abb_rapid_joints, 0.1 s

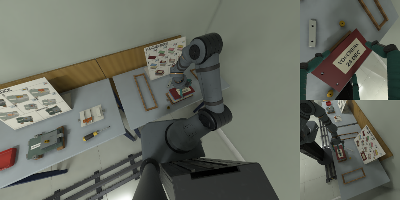R joints 68 -86 40 124 -68 36 -133, 448 -178 90, 12 -43 -90, 27 -85 45, 127. Torso joints 772. Base. Camera 4 160 807, 47 -6 -88, -13 -99 0
MoveAbsJ [68.5,-86.3,39.7,124.0,-68.4,36.2,-133.4], vmax, fine, tool0;
g_MoveTo 127.3;
Set_torso [772.3];
Set_base [0.0,0.0,0.0];

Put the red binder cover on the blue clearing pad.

MoveAbsJ [69.1,-86.8,40.8,123.6,-69.3,35.7,-132.2], vmax, fine, tool0;
g_MoveTo 116.0;
Set_base [0.0,0.1,0.0];
